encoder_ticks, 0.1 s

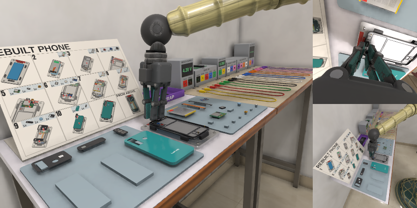R joints 127 31 53 92 -53 -70 -42, 800 -111 928, 1 13 -99, -100 5 0, 13. Torso joints 442. Camera 370 319 1140, 67 -69 -29, -73 -68 -7
3497,2397,2656,3090,1447,1248,1571,13,442

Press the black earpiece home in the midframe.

3510,2395,2641,3096,1446,1267,1691,13,443
